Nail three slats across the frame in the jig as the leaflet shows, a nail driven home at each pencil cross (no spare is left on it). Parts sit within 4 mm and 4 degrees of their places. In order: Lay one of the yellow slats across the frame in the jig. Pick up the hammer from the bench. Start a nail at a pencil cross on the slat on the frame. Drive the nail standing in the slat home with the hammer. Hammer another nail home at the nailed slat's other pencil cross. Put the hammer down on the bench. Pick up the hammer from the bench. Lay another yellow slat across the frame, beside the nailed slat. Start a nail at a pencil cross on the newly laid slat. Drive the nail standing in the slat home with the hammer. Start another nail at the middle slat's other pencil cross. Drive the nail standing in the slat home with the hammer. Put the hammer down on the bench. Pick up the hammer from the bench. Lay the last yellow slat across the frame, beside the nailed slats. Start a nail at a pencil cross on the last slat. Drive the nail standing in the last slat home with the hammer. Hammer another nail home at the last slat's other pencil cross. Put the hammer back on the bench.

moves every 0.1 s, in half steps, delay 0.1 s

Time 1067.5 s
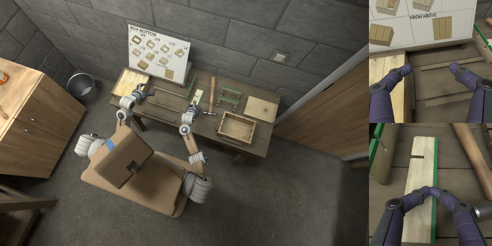C572 R513841394526571566593500464000t500493646i500504646e514802291 L436804412539557572588500453059t500538646i500462646e396810317

R484500455
R484500455
R486500456500498500500
R484500455
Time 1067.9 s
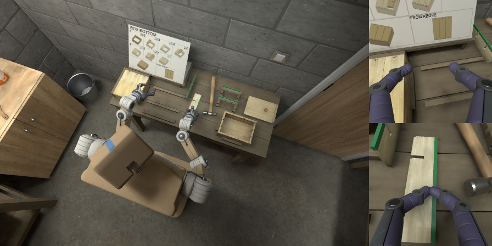C572 R510841385525571566593500464000t500493646i500504646e516805286 L436804412539557572588500453059t500538646i500462646e396810317

R484500455
R483500457
R483500457
R484500455
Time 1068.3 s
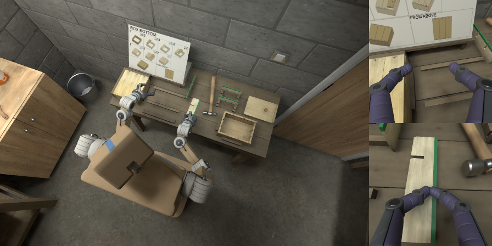C572 R506841376525570567594500465000t500493646i500504646e518807282 L436804412539557572588500453059t500538646i500462646e396810317

R484500455498500500500
R484500455
R482500455
R481500457500498500500
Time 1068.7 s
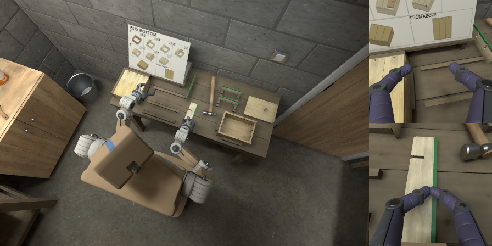C572 R503841367524570567594500465000t500493646i500504646e519808280 L436804412539557572588500453059t500538646i500462646e396810317

R483500457
R487500460498500500500
R489500467
R492500473
